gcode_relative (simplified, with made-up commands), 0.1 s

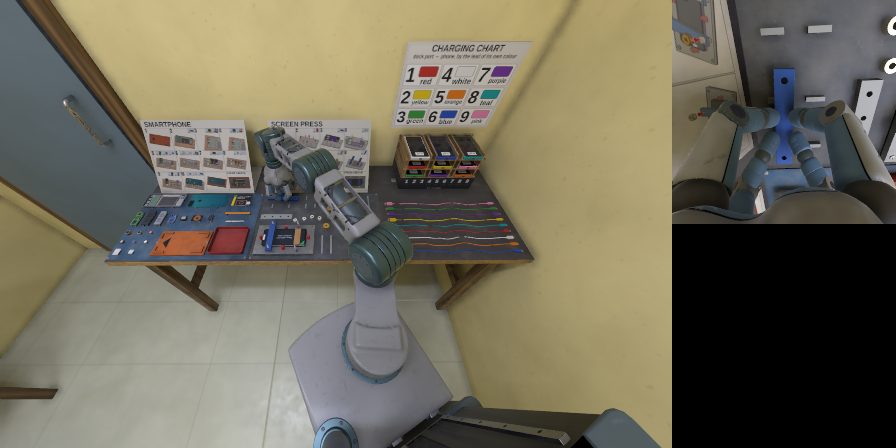R 730 25 34, -1 0 -100, -28 96 0, 22, tips 0 -20 158, 21 0 158, 0 21 158, -20 0 158. Base. Head -27 52. Camera 8 130 717, 55 -28 -79, -45 -89 0

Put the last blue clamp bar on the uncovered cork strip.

G91 G1 X-8.6 Y0.4 Z11.7 A0.0 B0.1 C-3.8 S7.2
